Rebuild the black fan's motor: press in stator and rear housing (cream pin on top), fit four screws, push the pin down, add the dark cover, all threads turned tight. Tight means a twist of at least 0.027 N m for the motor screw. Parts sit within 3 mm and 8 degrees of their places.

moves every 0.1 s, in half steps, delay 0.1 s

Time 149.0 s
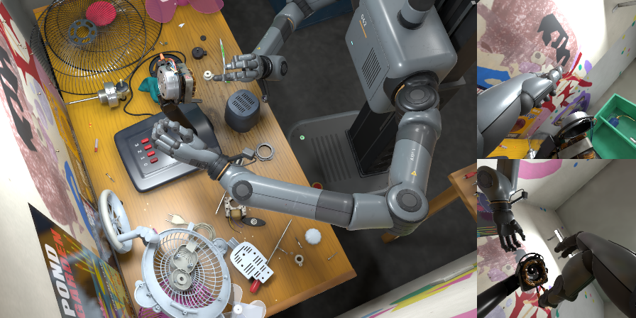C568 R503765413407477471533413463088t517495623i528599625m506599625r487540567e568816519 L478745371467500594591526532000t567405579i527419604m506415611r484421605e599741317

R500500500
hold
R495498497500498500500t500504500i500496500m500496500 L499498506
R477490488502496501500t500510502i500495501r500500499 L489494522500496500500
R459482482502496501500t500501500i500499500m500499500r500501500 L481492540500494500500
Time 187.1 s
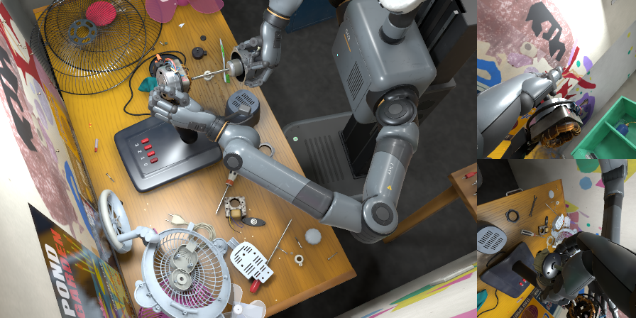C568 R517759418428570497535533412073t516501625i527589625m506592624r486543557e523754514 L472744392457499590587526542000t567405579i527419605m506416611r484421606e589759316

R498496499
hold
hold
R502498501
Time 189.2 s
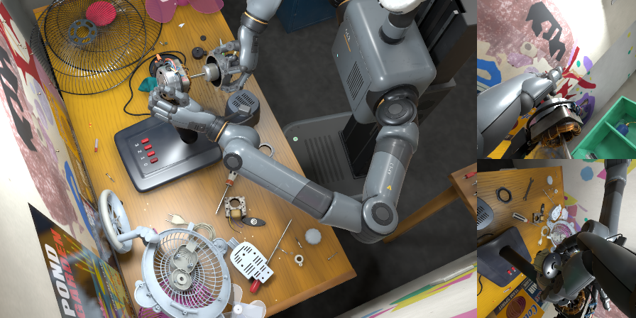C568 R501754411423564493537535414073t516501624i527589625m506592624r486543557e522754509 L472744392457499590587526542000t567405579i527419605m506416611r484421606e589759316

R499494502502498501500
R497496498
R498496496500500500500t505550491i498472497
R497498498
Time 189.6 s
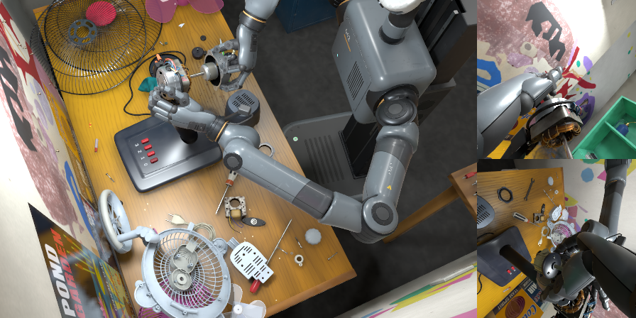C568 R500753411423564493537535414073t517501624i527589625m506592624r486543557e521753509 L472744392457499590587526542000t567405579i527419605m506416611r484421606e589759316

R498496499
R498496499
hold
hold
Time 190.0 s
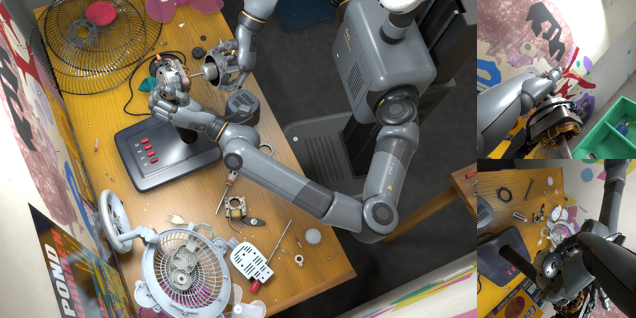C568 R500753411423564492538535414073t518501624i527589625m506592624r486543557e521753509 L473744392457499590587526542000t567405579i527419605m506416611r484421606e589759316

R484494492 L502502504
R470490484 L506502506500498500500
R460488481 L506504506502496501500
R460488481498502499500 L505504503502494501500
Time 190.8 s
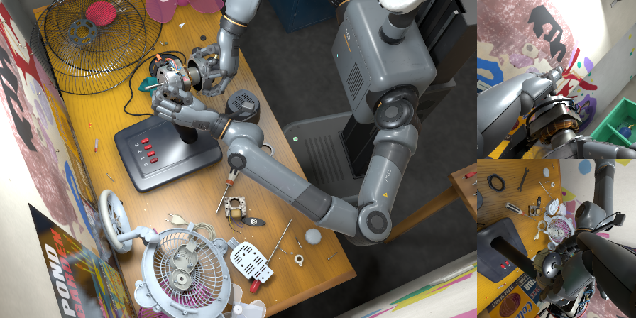C568 R489750405424565492538534414073t517501624i527589625m506591625r486543557e520752501 L474745394454498589585526545000t567405579i527419605m506416611r484421606e588769316

R478492489
R478492489
R482492491
R484492492
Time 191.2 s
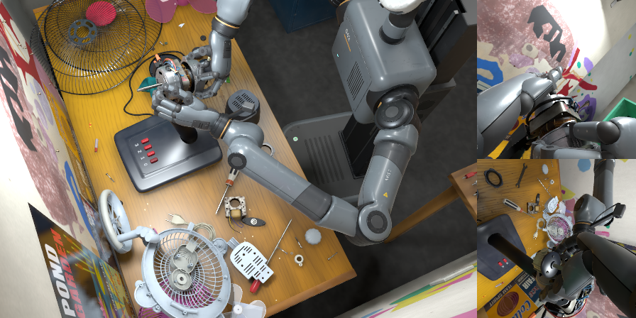C568 R485749403424565492538535414073t519501624i527589625m506591625r486543557e520751499 L474744393453498589585526545000t567405579i527419605m506416611r484419606e588769316

Rt501550491i498472497 Lr500502499
hold
hold
hold
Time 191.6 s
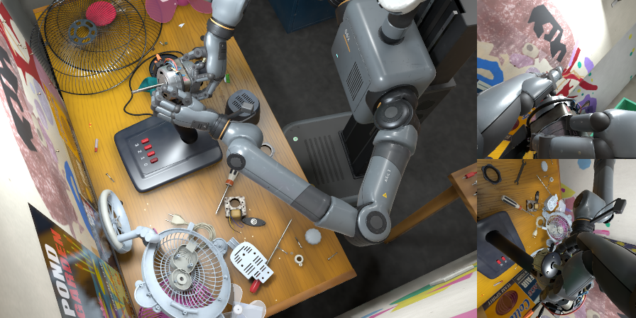C568 R483749402424565493538535414073t517501624i527589625m506592625r486543557e520751498 L473745393454498589585526545000t567405579i527419605m506416611r484421605e588769316

hold
hold
R503490499 L503498502
R501486498
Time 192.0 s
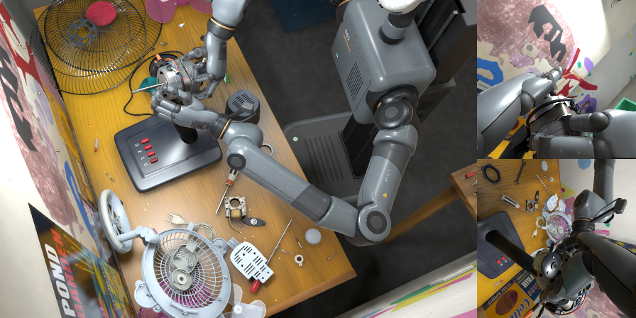C568 R483749402424565493538535414073t517501624i527589625m506591625r486543557e520751498 L474745393454498589585526545000t567405579i527419605m506416611r484421605e588769316

R498486496 L505498503
R496486495 L506500501
R498488496
Rt500550492i498471497 Lr500501500
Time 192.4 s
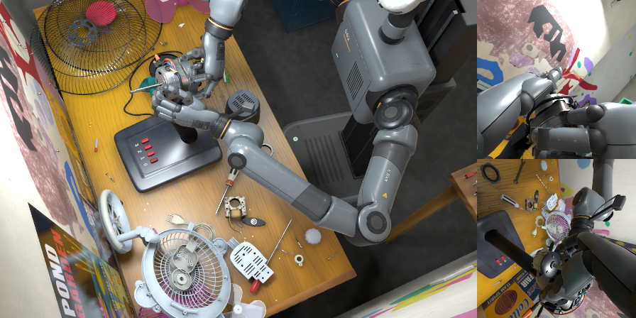C568 R482748401424565493538535414073t519501624i527589625m506591625r486543557e520750496 L474745394454498589585526545000t567405579i527419605m506416611r484419605e589769316

Lr500502500
Lr500503500
Li500501500
hold
R503490499501502503500 Lr500504500
R501490498t499550492i499471497 L507500504
R499490497 L509500505
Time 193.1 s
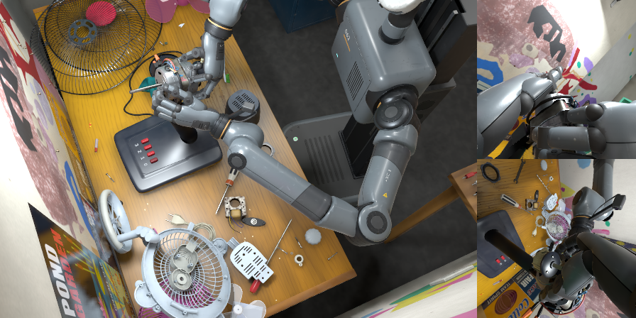C568 R482748401424564493537535414073t519501624i527589625m506591625r486543557e520750496 L474745394454498589585526545000t567405579i527419605m506416611r484420606e589769316

R498488499 L510500506i500502500
R497488498t502554490i498473497m500473494 L512502507r500505499
Lr501506498
Lr501507498
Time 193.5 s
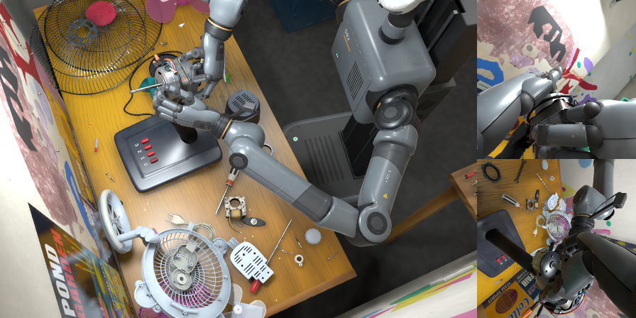C568 R481748401424565493538536415073t519501625i527590625m506591625r486543557e520750496 L475745394453498588585526545000t567405579i527417605m506415611r484418607e589770316

Li500504499r501508498
R498488496499502502500
Li500504499r501509498
Li500505499r501509497
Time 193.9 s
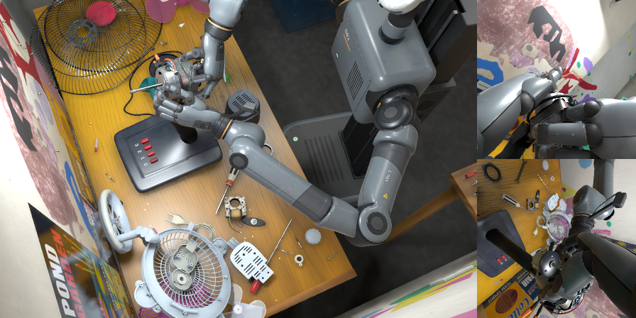C568 R481748401424565494538536415073t520501625i527590625m506591625r486543557e520749496 L475745394453498589585527545000t567405579i527417605m506415611r484418606e589770316

Lr501510497
R493488496 L509500508
R491486495 L514502508
R490486494 L515502509i500505499r501510497e507506497
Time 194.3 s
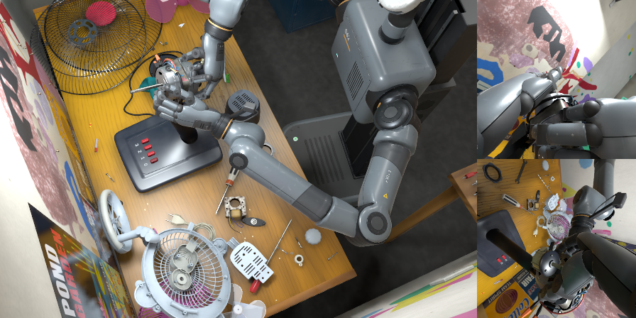C568 R481748401424565494538536415073t521502625i527590625m506591625r486543556e520749495 L475745394453498588585527545000t567405579i527418605m506415611r484419606e589770316

R490486494 L514502511r501511497e503506499
R489488495 Lr501512497e499510502
Li499507499r501513497
R494488499 L510502511
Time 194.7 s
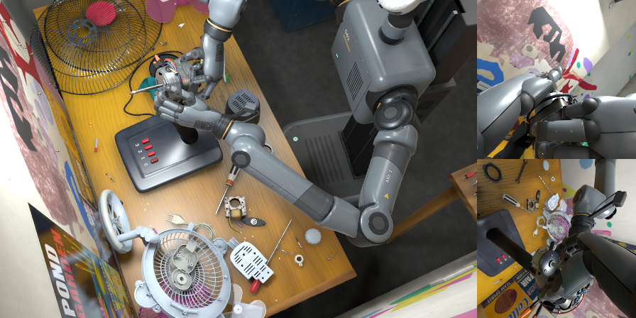C568 R481748400424564493539537415073t521502625i527590625m506591625r486543556e520749495 L475745393453498588585527545000t567405579i527417605m506415611r484418606e590769315

R497490501 L506500509i499508498r501514497
R501490503 L503498507
R502490504 L500498504r501513496
R504490505496502500500 L499498502
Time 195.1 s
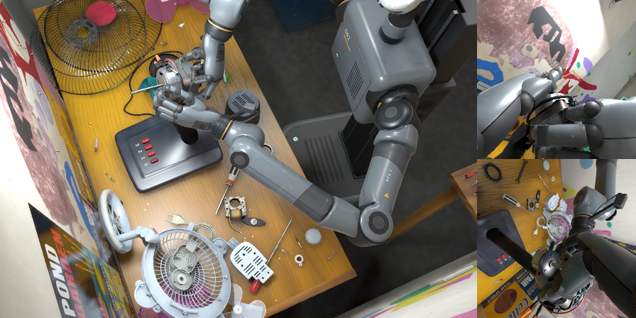C568 R482748401424564493538537415073t521502625i528590625m506592625r486543556e520750496 L474745393454499589585527545000t567405579i527422604m506415611r484423605e589768316

R508490507 L499496502i500502500r501508497
R509490505 L500496500i500499501
R507490504 L500496500i500496502r500503499
R507488504 Li500495501r500502500
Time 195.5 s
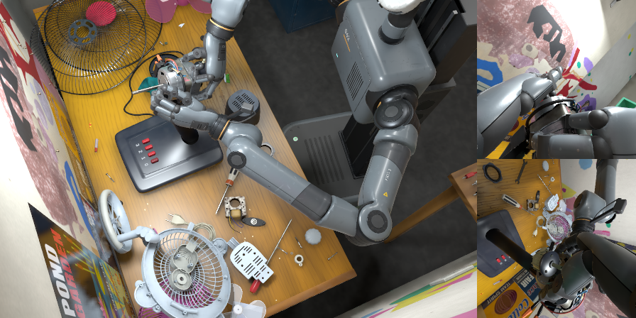C568 R482749401424564493538536415073t519502625i528590625m506592625r486543557e520750497 L473745393454498589585526545000t567405579i527423604m506415611r485429603e588767316

hold
Lr500499501
L503496502r500498501
R508490502 Lr500497501
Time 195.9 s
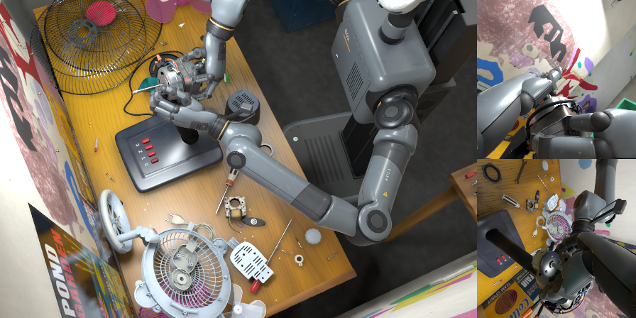C568 R482749401424564493538535414073t519502625i528590625m506592625r486543557e520750497 L473745393454498589585526545000t567405579i527419604m506415611r485429604e588767316

Lr499493501
hold
Rt503553489
L508496502
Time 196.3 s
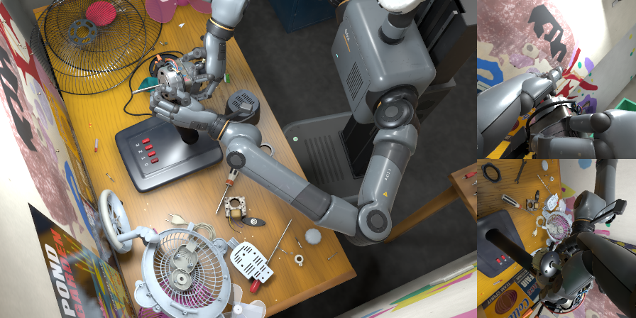C568 R482749401424564493538535414073t519502625i528590625m506592625r486543557e520750497 L473745393454498589585526545000t567405579i527419604m506415611r484422605e588767316

hold
hold
L505496503
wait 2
R505490503t501527499i499486500m500485499 L504496493
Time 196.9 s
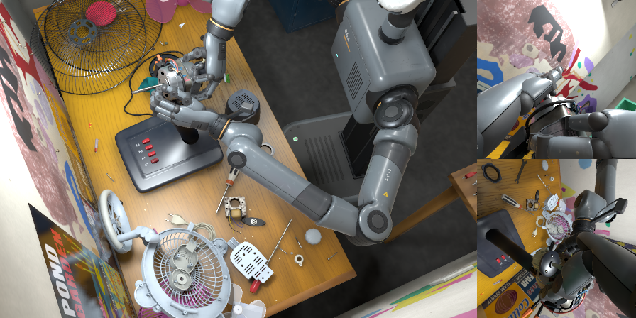C568 R482749401424564493538535414073t519502625i528590625m506592625r486543557e520750497 L473744393454498589585526545000t567405579i527419604m506415611r484422605e589767316

R503488502t500499500i500499500m500499500 L507496481
Ri500501500m500501500 L515494460
R504488500t499498500i500501500 L521496442
R505492503501502498500t499498500m500501500 L526496429
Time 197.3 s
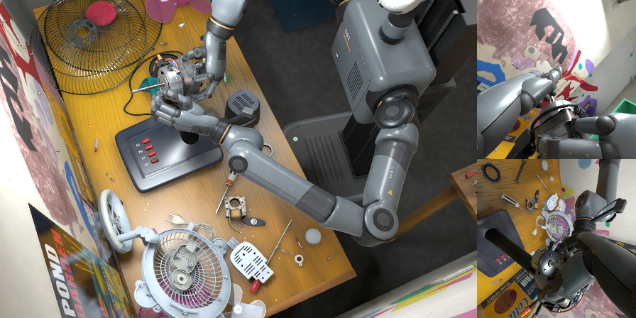C568 R483747401423564492538535414078t520501625i528595624m506595625r486543557e520749497 L475744387454498589585526545000t567405579i527419604m506415611r484422605e595758314

R507496504t500497500i500500501m500501500 L532500424
R523484505t499493499i500504501m500508500r500499504 L548504424
R541468506t498494499i501506500m500507500r500499505 L565506427
R551460505i501506499r500499505 L563506442
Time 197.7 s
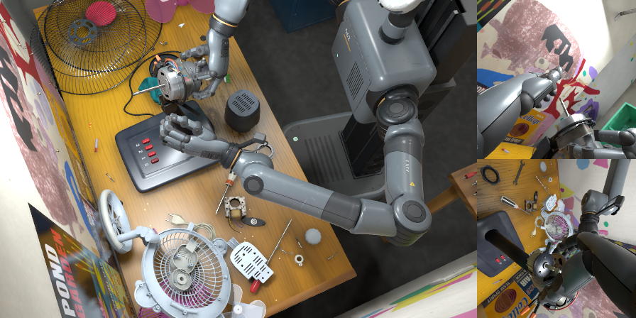C568 R486743402424564493537535414088t519495624i528598625m506600625r487542559e521747497 L483744370453498589585526545000t567405579i527419604m506415611r484422605e611748314

R549460504i500502500m500501500r500499505 L546506460
R545462506t499499500r500499505 L520504479
R541466506
R526478504 L499500502
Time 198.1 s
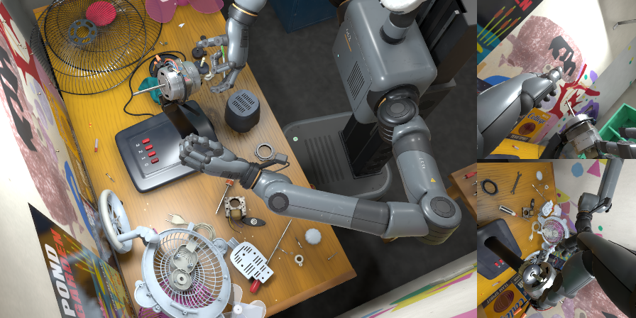C568 R497735403424564493537535414094t517492623i529602625m506602625r487541565e522741496 L491745362454498589585526545000t567405579i527419604m506415611r484422605e618746314

hold
L500500500
hold
hold
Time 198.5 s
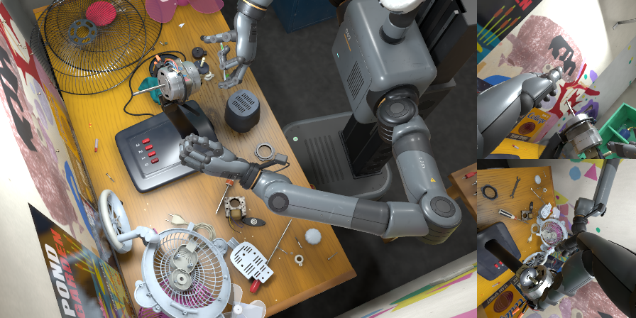C568 R499733403424564493537535414094t517492623i529602625m506602625r487541566e522741496 L491745363454498589585526545000t567405579i527419604m506415611r484422605e618746314

hold
L500500500
L497502498
hold
hold
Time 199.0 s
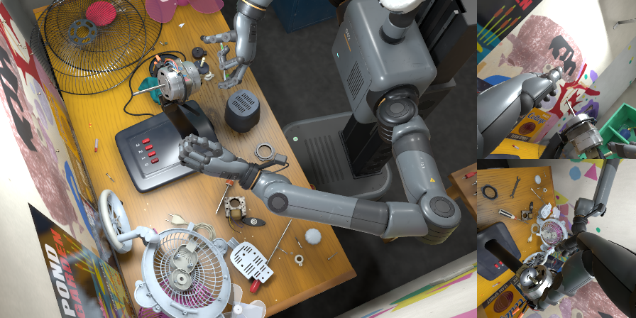C568 R499733403424564493537535414094t517492623i529602625m506602625r487541566e522741496 L491746362454498589585526545000t567405579i527419604m506415611r484422605e618746314

hold
hold
Lt503503502i500499503m500501499
Lt512524516i500494512m500511497r500505499
Lt504556534i501484518m500527489r501516495
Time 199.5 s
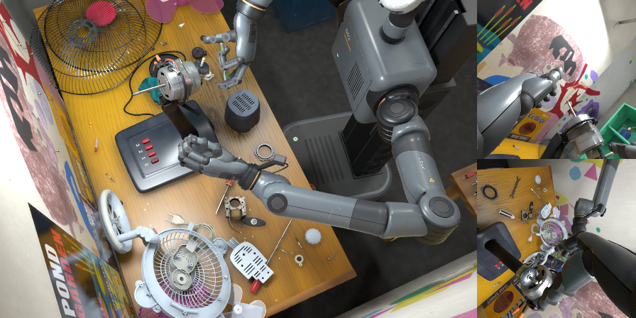C568 R499733403424564493537535414094t517492623i529602625m506602625r487541566e522741496 L491746362454498589585526545000t572412584i527416610m506419610r484423605e618746314

Lt474581541i502480514m500533476r502530479
Lt446580527i501486506m500527470r502530469
Lt449554509r501519473
Lt473527498i500498500
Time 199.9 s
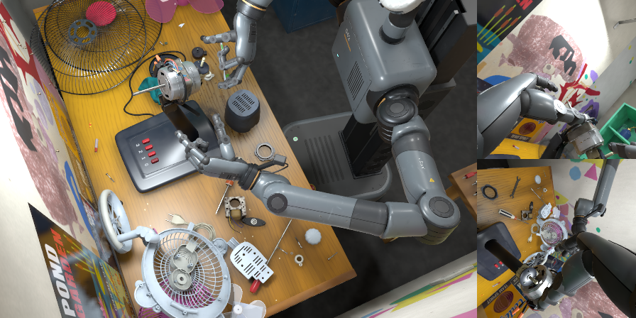C568 R499733403424564493537535414094t517492623i529602625m506602625r487541566e522741496 L491746362454498589585526545061t531502625i529396624m506455579r487457575e618746314

Lt487511497m500502495r500501494
Lr500501495
R500498500498500499500t500501501i500498500m500498500 Lt495496501i500503501
R491490499494498491500t500507500i499493500m500492500 Lt498490501i499508501r500501498
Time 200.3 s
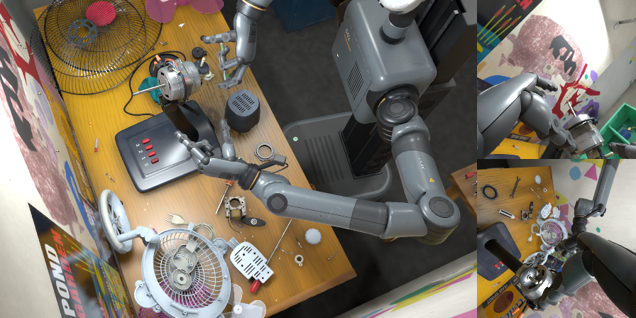C568 R499733403424565493538535414093t517492623i529601625m506602625r487541566e522741496 L491746362454498589585526545069t518512622i529395624m506456575r487459567e618746314

R478480498488494481500t500510500i499490500m500489500 Lt499489501i499511501
R463468499478488470500t500511500i499490500m500489500 Lt500489499i499512499
R453458497472486462500t500510500i499490500m500489500 Lt500490494i499512493
R449454495469484458500t500511500i499491500m500488500 Lt500487486i499513487
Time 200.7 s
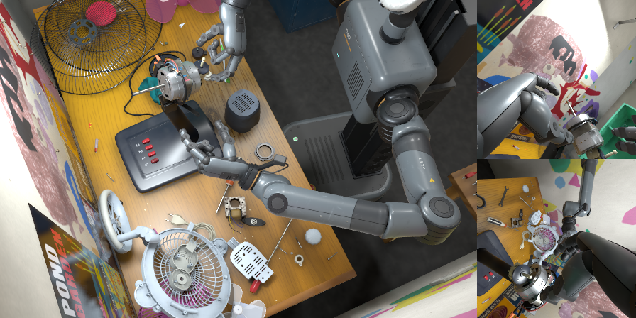C568 R493727402440576477549513414066t517505624i527588625m506588625r487541566e521744493 L491746362454498589585526545045t517496622i527412623m506457575r487460567e618746314

R450456493468484457500t500511500i499491500m500488500 Lt500488486i499512486
R454458491467486459500t500510500i499491500m500495500 Lt500490490i499510491
R457462490468486460500t500502500i500496500m500495500 Lt500490496i499510497
R467472492476490467500t500502500i500496500 Lt500490499i499510500
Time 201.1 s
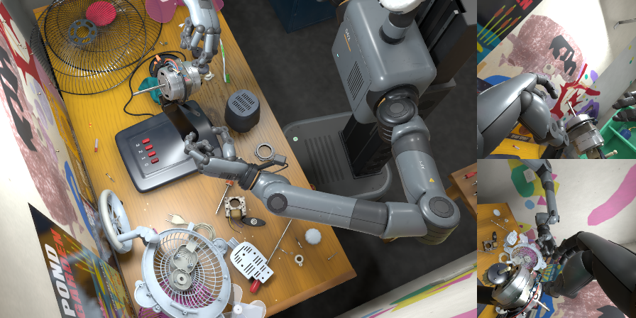C568 R483718400469582452557476421045t517516624i526577625m506578625r487541566e521745484 L491746362454498589585526545023t517481608i526427609m506457575r487460567e618746314

R479484492482494475500t500502499i500496499m500497499 Lt500489500i499511500
R491490495491496488500t501518497i499489498m500491498r500500498 Li499506500
Rt500502500i500499500m500498500r500500501 Lt500495499i499505499
Ri500503500m500502500 Lt500502499i499504498
